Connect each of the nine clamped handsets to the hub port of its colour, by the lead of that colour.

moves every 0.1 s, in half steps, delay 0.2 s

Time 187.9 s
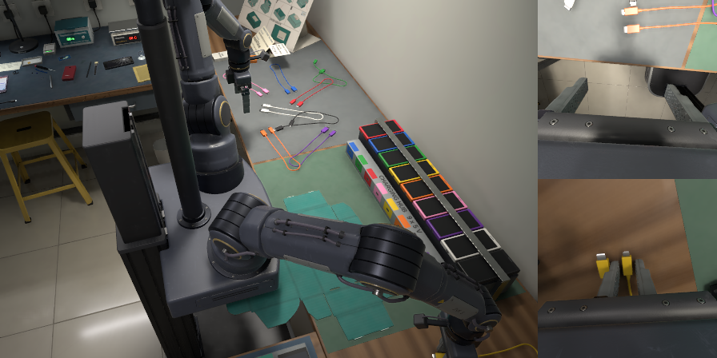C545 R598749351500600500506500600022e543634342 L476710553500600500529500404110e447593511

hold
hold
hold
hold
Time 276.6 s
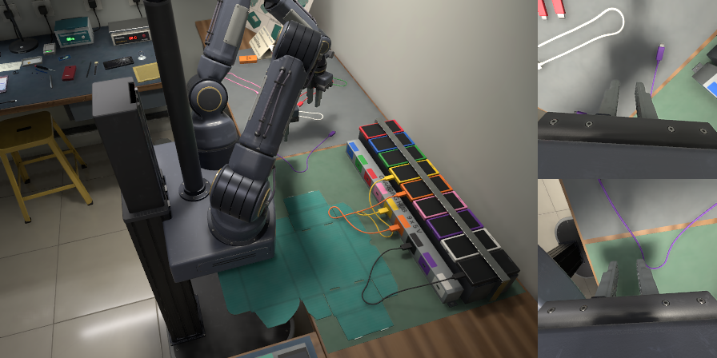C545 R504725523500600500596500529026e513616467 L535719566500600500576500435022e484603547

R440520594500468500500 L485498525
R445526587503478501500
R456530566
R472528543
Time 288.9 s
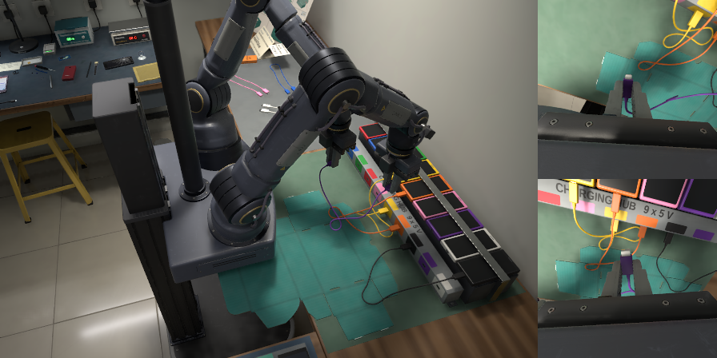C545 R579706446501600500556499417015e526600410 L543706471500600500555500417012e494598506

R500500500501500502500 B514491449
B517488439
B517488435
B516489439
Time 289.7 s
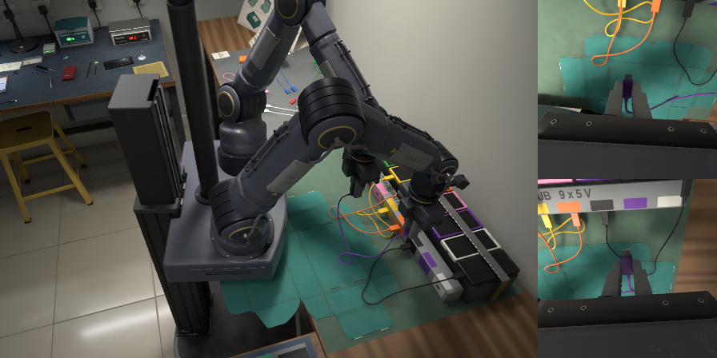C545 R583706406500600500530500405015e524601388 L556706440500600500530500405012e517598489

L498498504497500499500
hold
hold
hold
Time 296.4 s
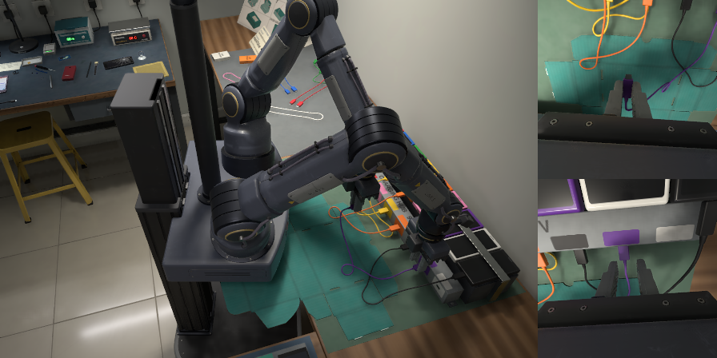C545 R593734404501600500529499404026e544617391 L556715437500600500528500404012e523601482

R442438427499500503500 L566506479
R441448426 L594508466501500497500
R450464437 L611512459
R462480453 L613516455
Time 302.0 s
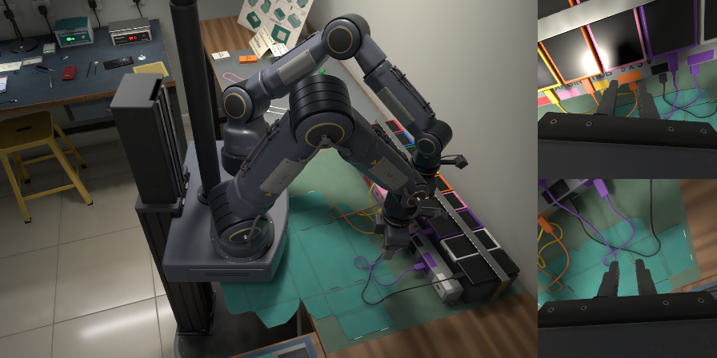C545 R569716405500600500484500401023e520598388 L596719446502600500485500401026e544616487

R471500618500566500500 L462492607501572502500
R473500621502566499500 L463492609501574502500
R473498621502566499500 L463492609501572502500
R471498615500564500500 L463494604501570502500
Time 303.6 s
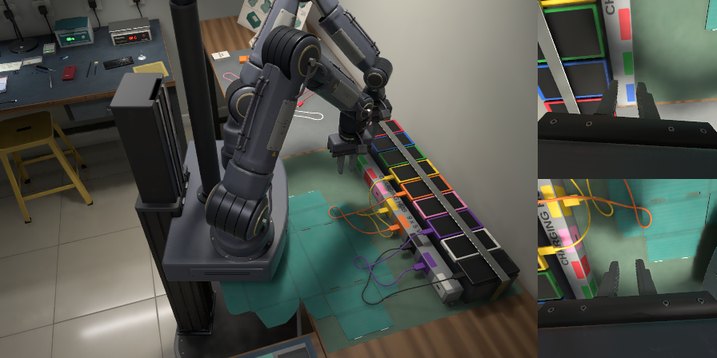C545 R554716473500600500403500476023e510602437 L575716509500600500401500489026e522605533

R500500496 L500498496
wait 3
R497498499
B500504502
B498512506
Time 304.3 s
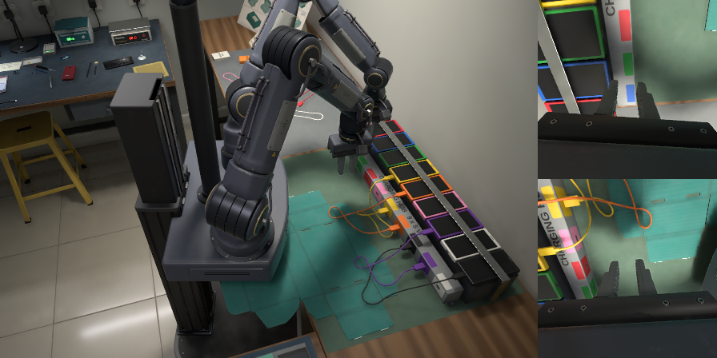C545 R554716472500600500403500476023e511602437 L575716509500600500401500489026e522605533

B496523511
B494534516
B492544520
B490551524
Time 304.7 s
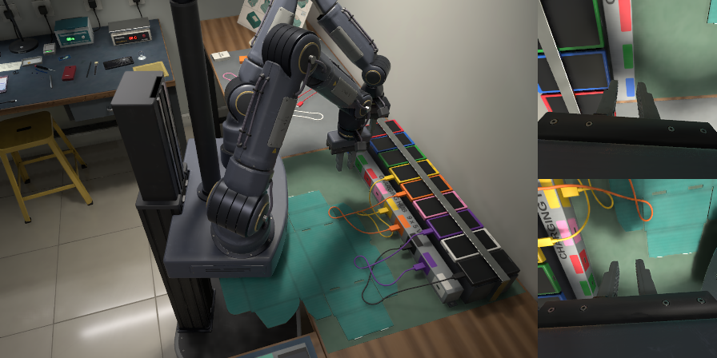C545 R553716478500600500403500474023e510602443 L573716515500600500401500487026e520605539

B489558527
B488562530
B487566532
L497498499 B486569533
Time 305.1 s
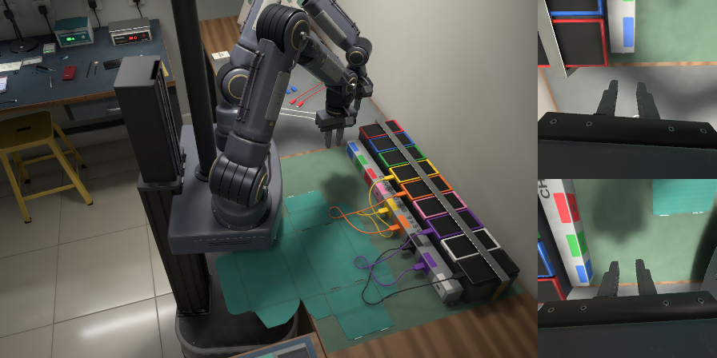C545 R547716505500600500405500468023e506602466 L565716543500600500402500480026e510605563

B486569532
B487566531
B488564530
B489556527
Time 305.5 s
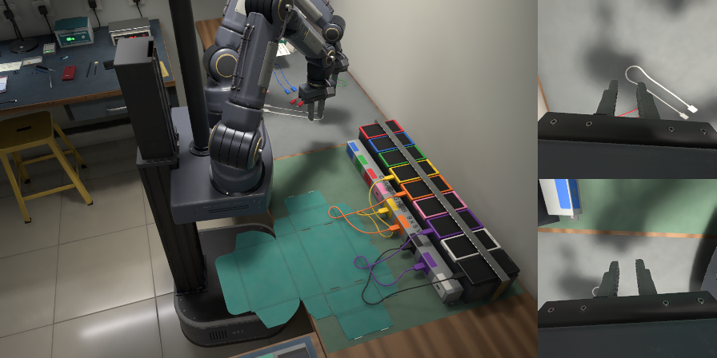C545 R536716541500600499409500459023e499602498 L550716581500600499404500471026e493605595

B490551524
B492543520
B494535516
B495524512
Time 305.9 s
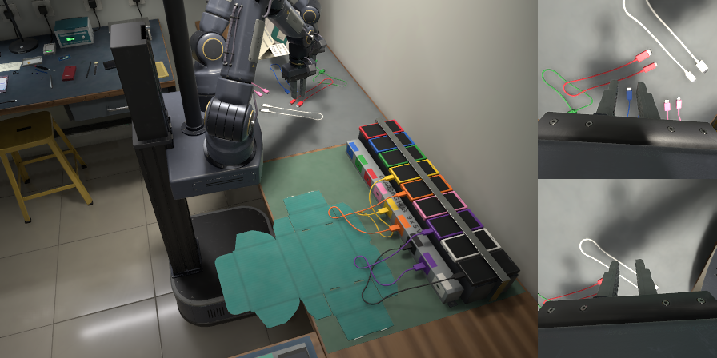C545 R523716571500600499413500452023e490602525 L534716612500600499407500463026e477605621

B497513507
hold
hold
hold
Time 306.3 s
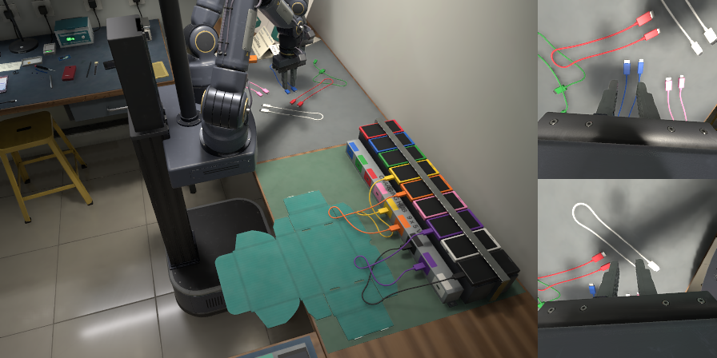C545 R517716584500600499414500448023e486602537 L526716625500600499408500460026e468605632

hold
hold
hold
hold
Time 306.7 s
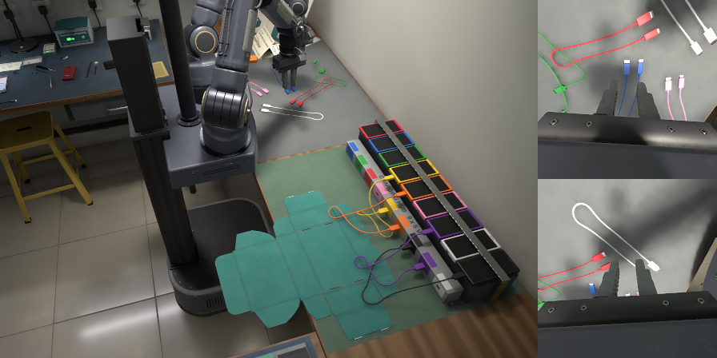C545 R517716584500600500414500448023e486602537 L526716625500600500408500460026e468605632

R500508496 L500518496
R501518495 L500542496
R501514495 L501566497
L501576497
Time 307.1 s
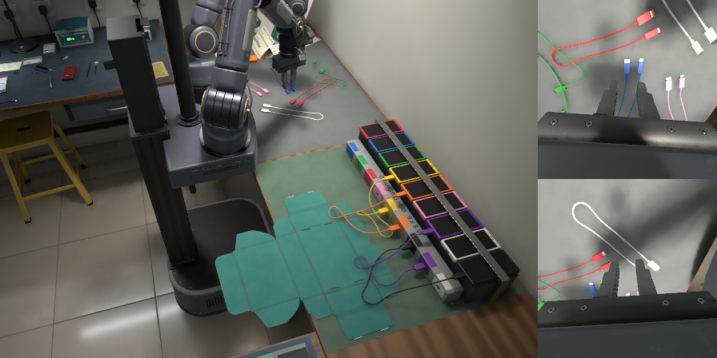C545 R517717584500600500414500448023e486603538 L526717625500600500408500460026e469605633

R499498498 L498566497
L498544497
L499520498
hold
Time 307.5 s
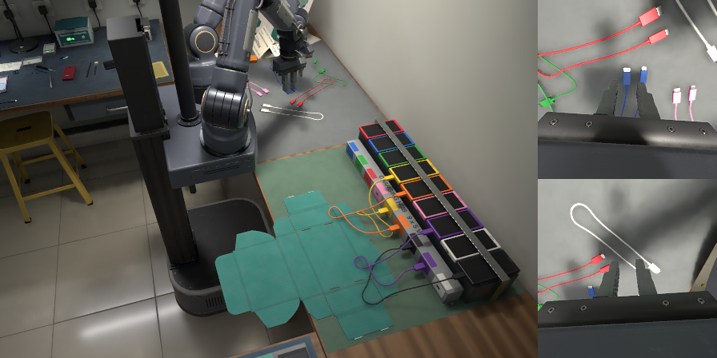C545 R517719584500600500414500448023e486603539 L526732625500600499408499460026e479612635

hold
hold
L494514509500496500500
L491532520500492500500
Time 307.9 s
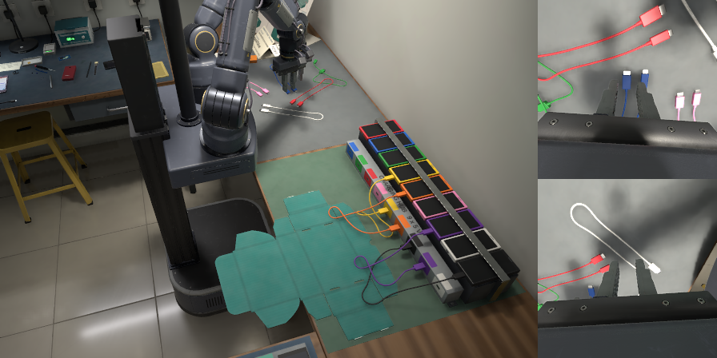C545 R517719584500600500414500448023e486603539 L526735625500600500408500460026e481613635

L491548520500492500500
L493552511502494499500
L495546503
L497530499
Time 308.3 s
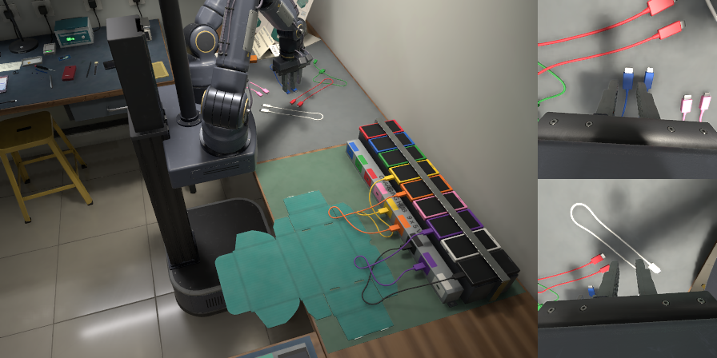C545 R517719584500600500414500448023e486603539 L525743628500600499410500456026e483617637

L499514498
hold
hold
L500498496500500500474
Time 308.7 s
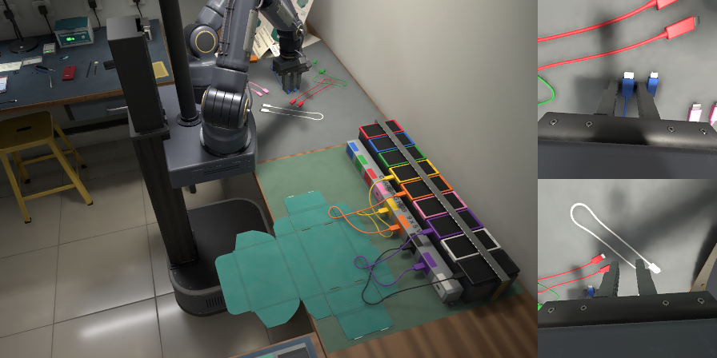C545 R517719584500600500414500448023e486603539 L525748629500600500411500455026e488621637

hold
L499500498
hold
hold
hold
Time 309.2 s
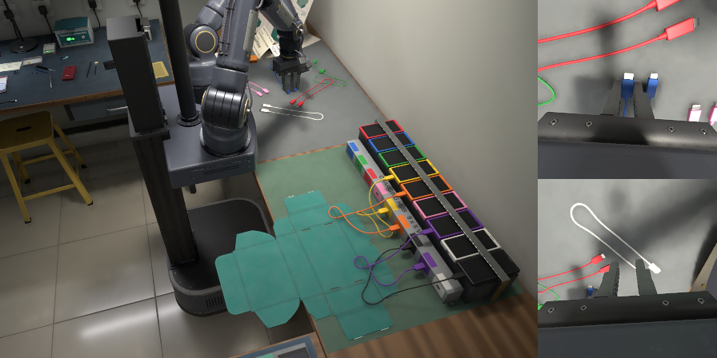C545 R517719584500600500414500448023e486603539 L525748629500600500411500455015e488621637

L495476503
L487454510500506500500
L462450530500524500500
R498498501 L437460554500544500500
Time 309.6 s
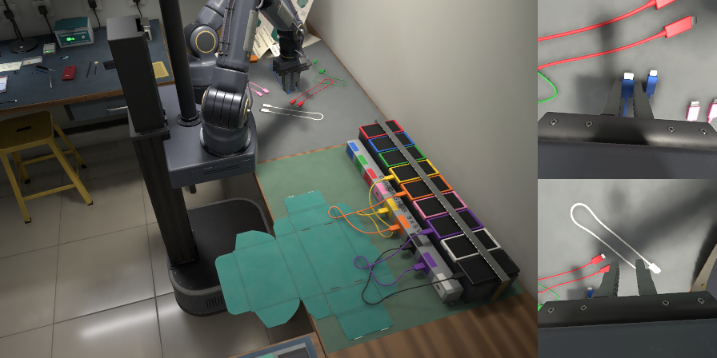C545 R517719584500600500414500448023e486603539 L524745629500600500410500455015e487620637

R496502521 L423468570500556500500
R497508546500502500500 L417472576500562500500
R496514575500504500500 L415474577500566500500
R495518596500504500500 L414476575500568500500
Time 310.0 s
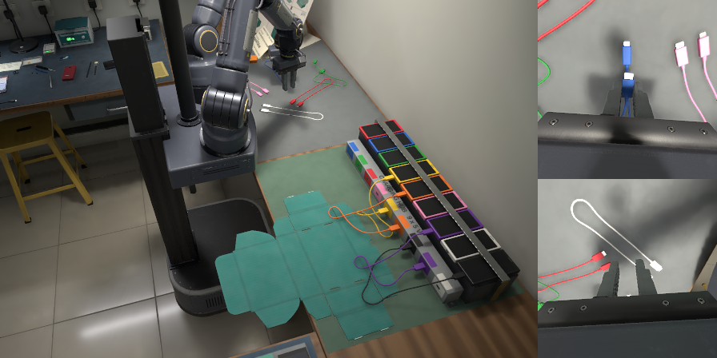C545 R517719587500600500414500448023e486604540 L511737641500600500401500487015e470614643

R493524609500504500500 L412478579500568500500
R493528609502506499500 L413482576500566500500
R495528604503506501500 L424490567500556500500
R495528592503506501500 L436500557503544501500
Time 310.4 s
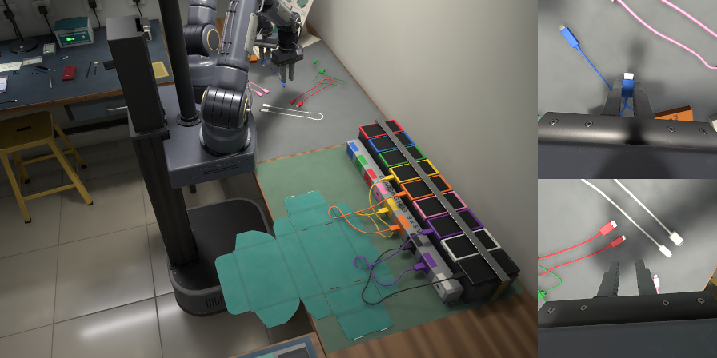C545 R516724608500600499413500451023e486615553 L493733658500600499406501535015e451610647

R497526572 L454516540503528501500
R497518546 L473524521500512500500
R499508522 L488518507500504500500
R499502505
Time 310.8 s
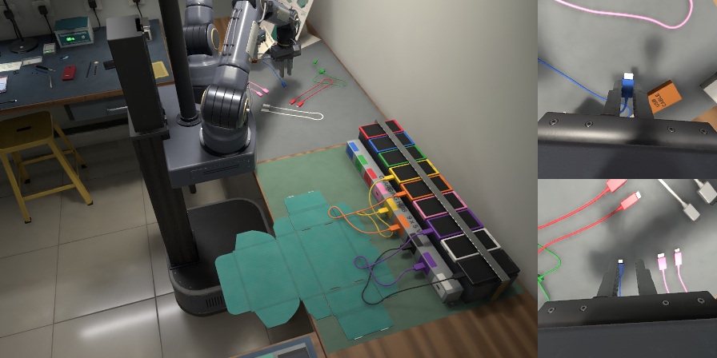C545 R515730626500600500411500454023e486629564 L481734669500600500419500559015e441611648

hold
hold
hold
hold
R499510510500506500500
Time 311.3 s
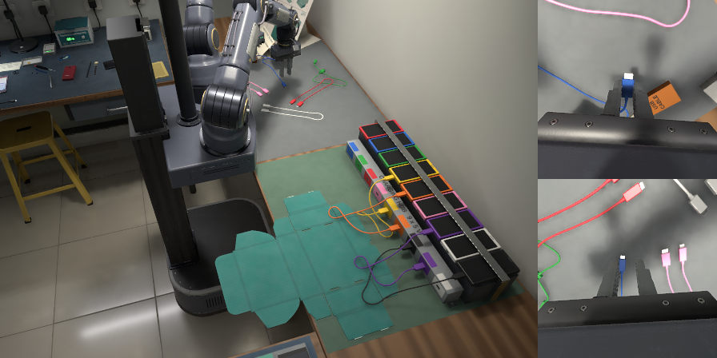C545 R515730628500600500411500454023e486632566 L480736670500600500420500559015e441612650

R498524524500514500500
R497542534500520500500
R498552536500522500500
R498556527500516500500
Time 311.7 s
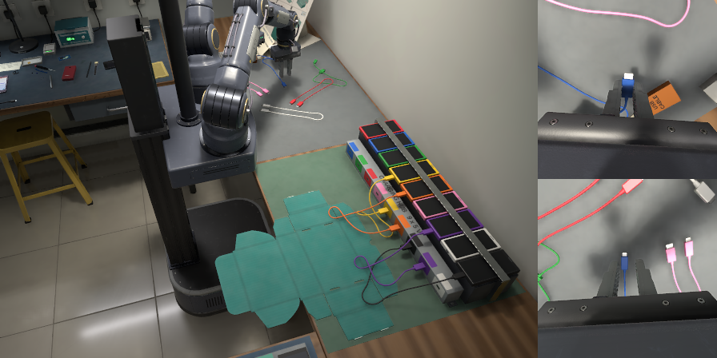C545 R515734631500600500408500460023e487636568 L481736670500600500419500559015e441612650

R498554515 L499498498
R499544505502502499500
R499530498
R498514497
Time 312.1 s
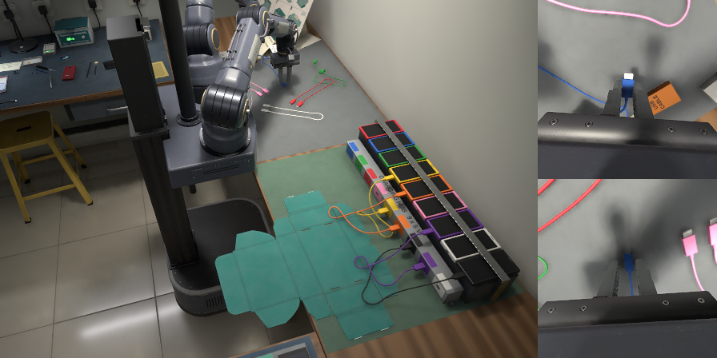C545 R515746637500600499405500469023e487649573 L481736670500600500420500559015e441612650

hold
hold
R499498498500500500477
hold
R499498498
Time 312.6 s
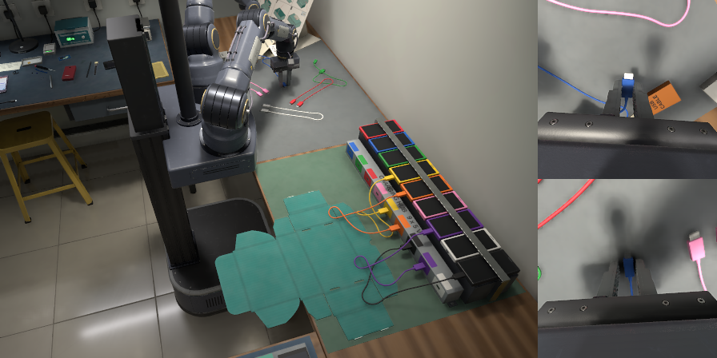C545 R515749637500600500405500469023e488652573 L481736670500600500419500559015e441612650

hold
hold
hold
hold
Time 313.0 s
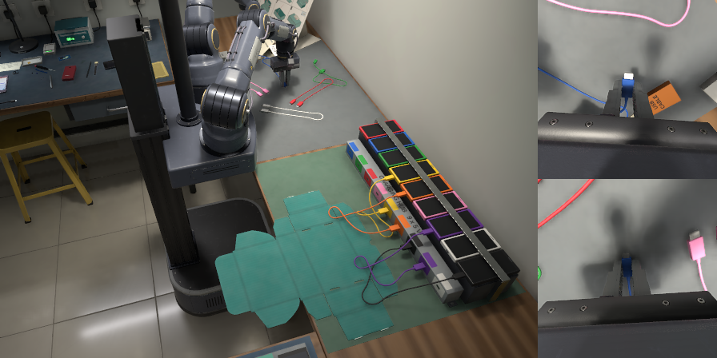C545 R515749637500600500405500469012e488652573 L481736670500600500419500559015e441612650

hold
hold
hold
R498498497
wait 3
R499472498
R499442498
R499408498
R498390497 L498494497
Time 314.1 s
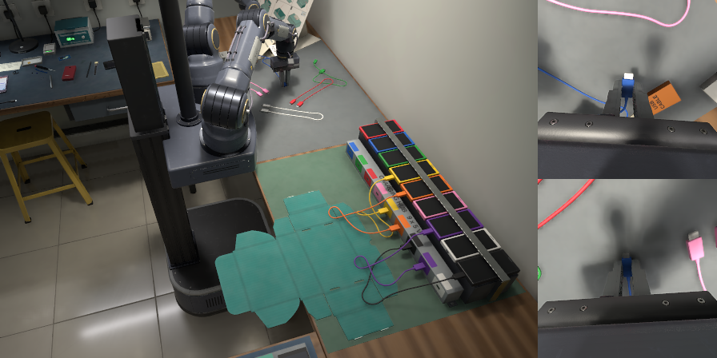C545 R515747637500600500405500469012e487651573 L481736670500600500419500559015e441612650

R498378497 L499472498
R498376497 L499444498
R500376496500498500500 L499412498
R500374496500496500500 L499388498
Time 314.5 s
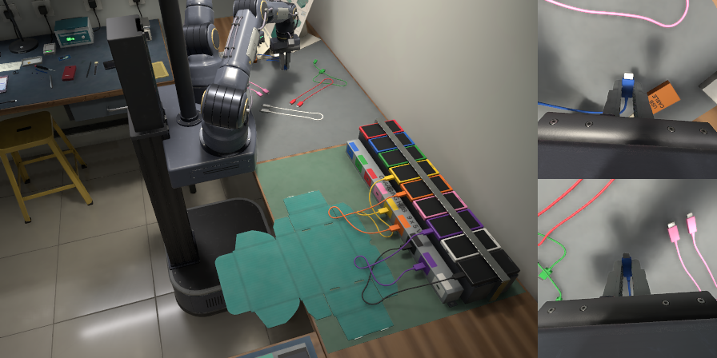C545 R515725637500600500405500469012e486638569 L480734670500600500419500559015e440611648

R500376493500488500500 L501376497500498500500
R503384482500482500500 L501376495500494500500
R511404449500476500500 L504374488500486500500
R517432412500472500500 L509382476498478501500
